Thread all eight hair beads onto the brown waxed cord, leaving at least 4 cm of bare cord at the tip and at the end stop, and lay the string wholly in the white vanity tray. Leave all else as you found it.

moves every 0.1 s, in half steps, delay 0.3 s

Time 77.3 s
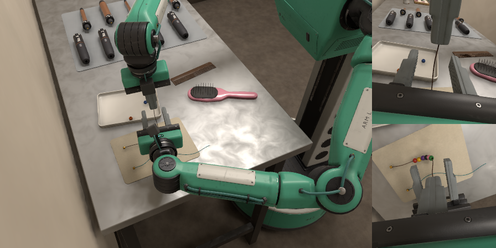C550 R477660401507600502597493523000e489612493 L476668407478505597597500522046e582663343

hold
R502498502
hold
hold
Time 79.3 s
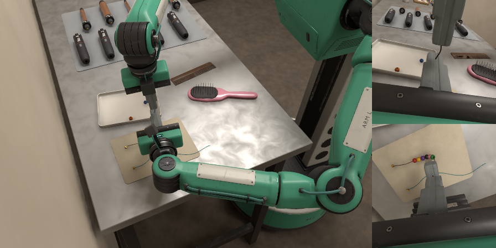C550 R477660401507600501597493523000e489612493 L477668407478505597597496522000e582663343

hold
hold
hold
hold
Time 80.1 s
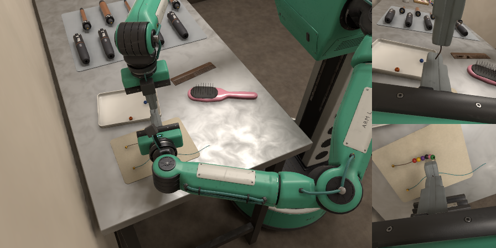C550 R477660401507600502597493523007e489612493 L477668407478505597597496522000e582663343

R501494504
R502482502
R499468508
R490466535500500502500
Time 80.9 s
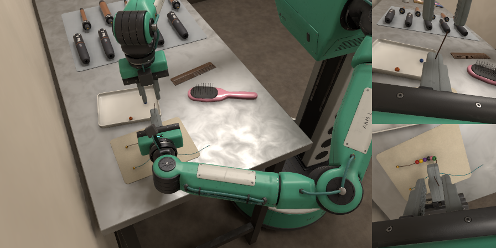C550 R476654406506600502597494523024e488609495 L477668407478505597597496522000e582663343

R473538587500500502500
R477562575500500502500
R482578560499500504500
R487588544
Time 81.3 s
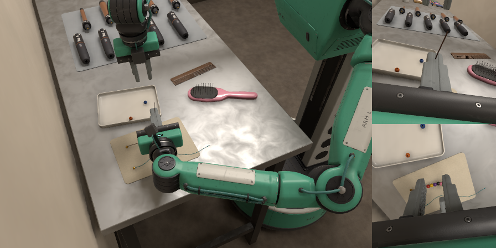C550 R468655426504600501597496523024e481610515 L477668407478505597597496522000e582663343

R490592533500500502500
R495588519500500502500
R498576512500500502500
R501558506500500502500
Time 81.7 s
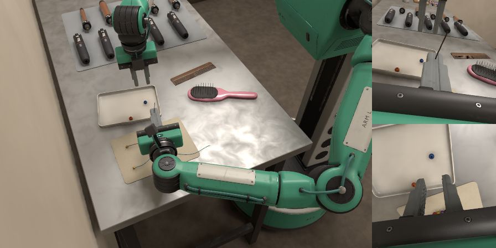C550 R464674437502600500597498523024e479618529 L477668407478505597597496522000e582663343

R501538504
R502518502
hold
R502498502500500502500
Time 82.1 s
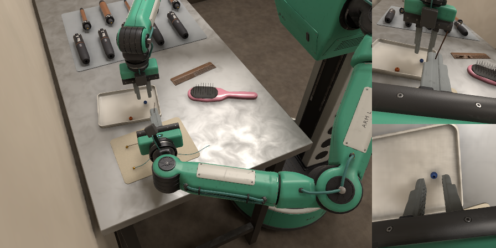C550 R463690439501600500597499522024e480627531 L477668407478505597597496522000e582663343

hold
hold
hold
hold
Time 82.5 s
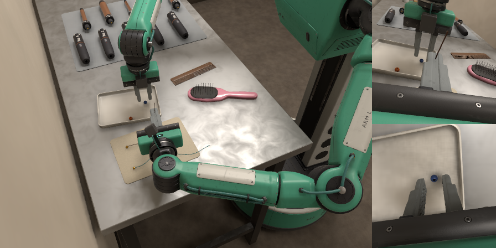C550 R464691440500600500597500523024e480628531 L477668407478505597597496522000e582663343

hold
hold
hold
hold
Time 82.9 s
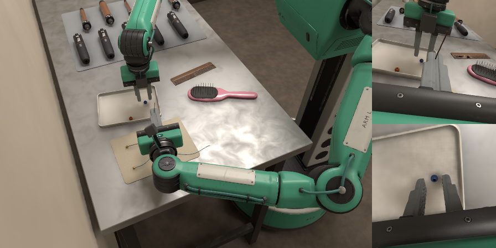C550 R463691440500600500597500522024e480628531 L477668407478505597597496522000e582663343

hold
hold
hold
hold
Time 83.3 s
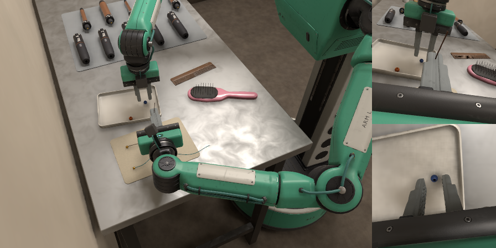C550 R463691440500600500597500522024e480628531 L477668407478505597597496522000e582663343

hold
hold
hold
hold
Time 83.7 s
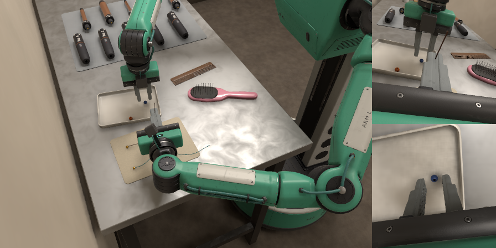C550 R463691440500600500597500522024e480628531 L477668407478505597597496522000e582663343

hold
hold
hold
hold
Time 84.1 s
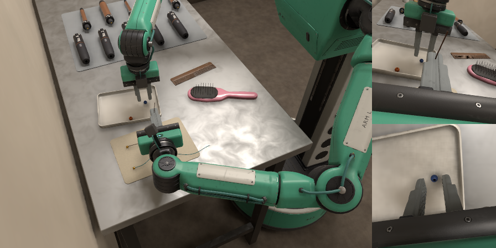C550 R463691440500600500597500522024e480628531 L477668407478505597597496522000e582663343

hold
hold
hold
hold
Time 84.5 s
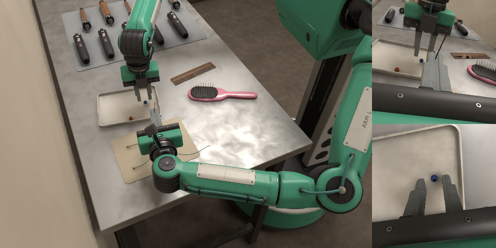C550 R463691440500600500597500522024e480628531 L477668407478505597597496522000e582663343

hold
hold
hold
hold
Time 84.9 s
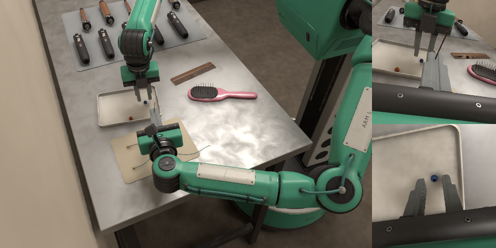C550 R463691440500600500597500522024e480628531 L477668407478505597597496522000e582663343

hold
hold
hold
hold
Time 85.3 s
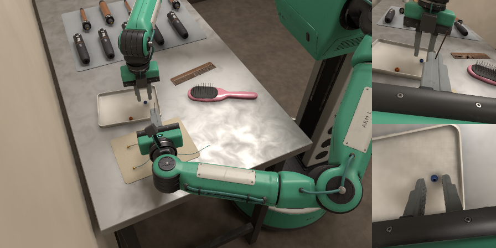C550 R463691440500600500597500522024e480628531 L477668407478505597597496522000e582663343

hold
hold
hold
hold
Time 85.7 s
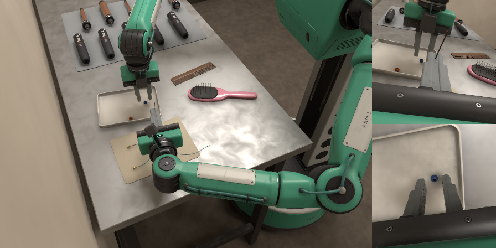C550 R463691440500600500597500522024e480628531 L477668407478505597597496522000e582663343

hold
R502512500
R502524500
R502522500
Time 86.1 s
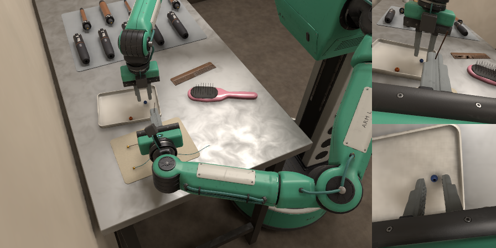C550 R463691440500600500597500522024e480628531 L477668407478505597597496522000e582663343

R502512500
hold
hold
R502498502500500500485
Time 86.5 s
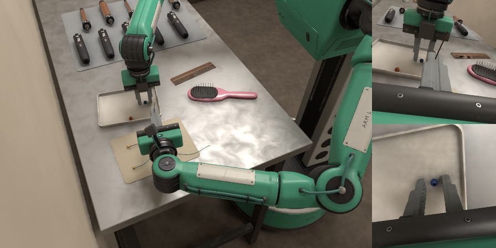C550 R464695439500600500597500523024e481630531 L476668407478505597597496522000e582663343

hold
hold
hold
R502496502498500500497
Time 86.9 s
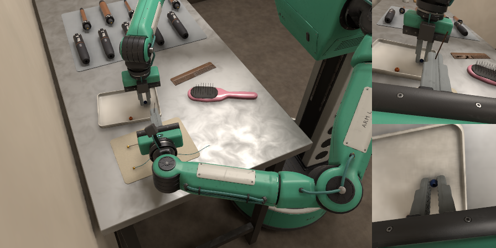C550 R464695439500600500597500523012e481630530 L477668407478505597597496522000e582663343

R502482502
R502462502
R503438496
R506422489500500502500
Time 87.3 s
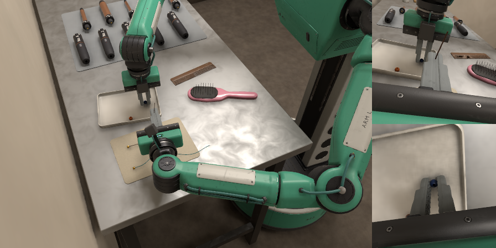C550 R464695439500600500597500523011e481630531 L477668407478505597597496522000e582663343

R509412481
R512410474499500504500
R516410464
R522416455502500502500
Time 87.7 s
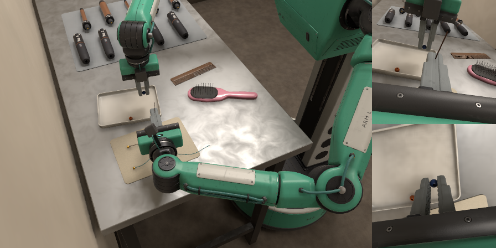C550 R464681437499600499597501523011e480624530 L477668407478505597597496522000e582663343

R524424443502500502500
R527434434499500504500
R531446426
R533460424499500504500
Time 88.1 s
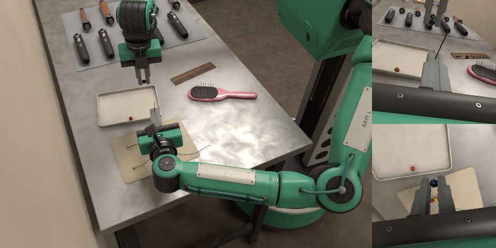C550 R468662428497600500597503522011e480614523 L477668407478505597597496522000e582663343

R532476428
R527488438
R520496455498500502500
R513500472 L501498504
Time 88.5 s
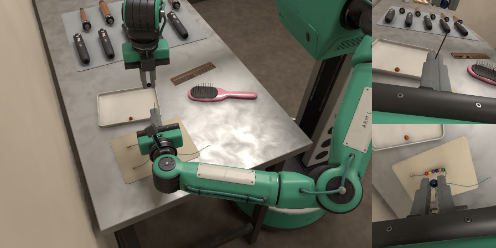C550 R475652411495600500597505523011e483607507 L477668407478505597597496522000e582663343

R508500487
hold
hold
hold
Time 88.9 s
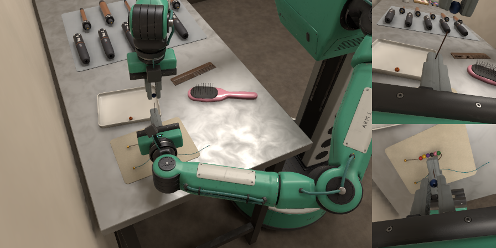C550 R479651402494600499597506523011e488606496 L477668407478505597597496522000e582663343

hold
hold
hold
hold
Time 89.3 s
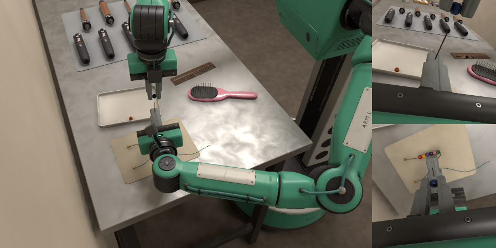C550 R479651402494600499597506523011e488606495 L477668407478505597597496522000e582663343

hold
hold
hold
hold
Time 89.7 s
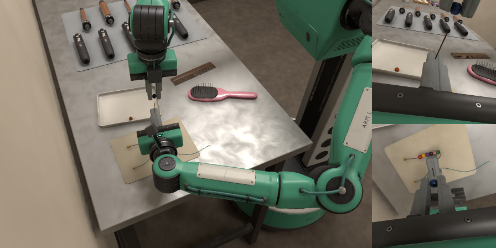C550 R479651402494600499597506523011e488606495 L477668407478505597597496522000e582663343

hold
hold
hold
hold
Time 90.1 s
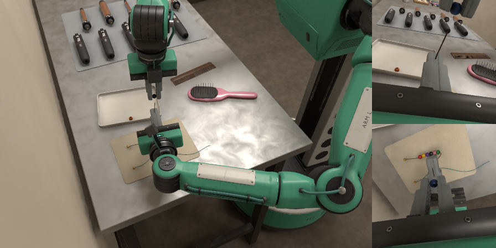C550 R479651402494600499597506523011e488606495 L477668407478505597597496522000e582663343

hold
hold
hold
hold
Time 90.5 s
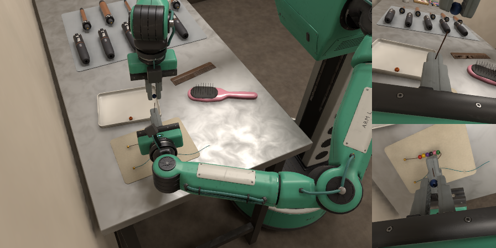C550 R479651402494600499597506523011e488606495 L477668407478505597597496522000e582663343

hold
hold
hold
R502510502
